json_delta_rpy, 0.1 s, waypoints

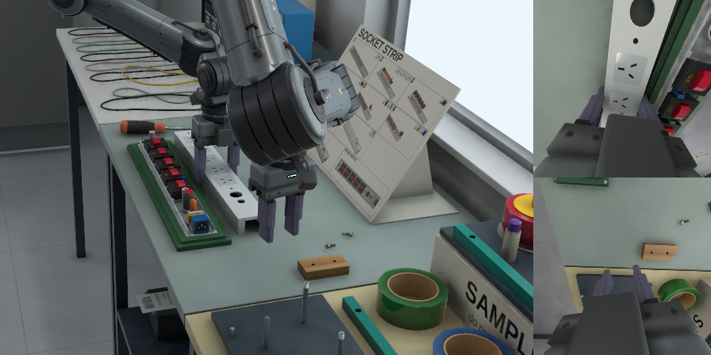R 179 -220 107, 0 0 -100, 98 22 0, 39. L 190 154 28, -1 0 -100, -100 -3 1, 58. Base. Camera -280 -1317 786, 33 83 -44, 94 -34 5

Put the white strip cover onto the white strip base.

{"right": {"position": {"x": 18.0, "y": 10.8, "z": -5.5}, "rotation": {"roll": 0.0, "pitch": 0.0, "yaw": 7.5}, "grip": 0.25}, "left": {"position": {"x": -0.9, "y": -1.6, "z": 29.0}, "rotation": {"roll": 0.2, "pitch": -0.5, "yaw": 0.0}, "grip": 0.51}, "base": {"forward": 0.5, "left": -0.3, "turn_left": 0.0}}
